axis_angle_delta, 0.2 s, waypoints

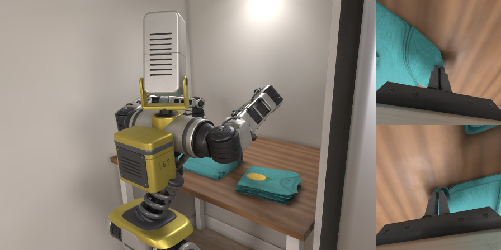R 488 3 818, 0 0 -100, -100 0 0, 5. L 577 316 827, 0 0 -100, 100 0 0, 3. Base. Camera -624 -694 1424, 70 64 -31, 66 -75 -6

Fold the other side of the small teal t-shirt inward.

right position: -0.4 -0.1 1.2; gripper: 0.7
left position: -1.4 0.1 3.0; rotation: -0.94 -0.18 0.28 0.4; gripper: 0.0
base: 0.0 0.0 0.0
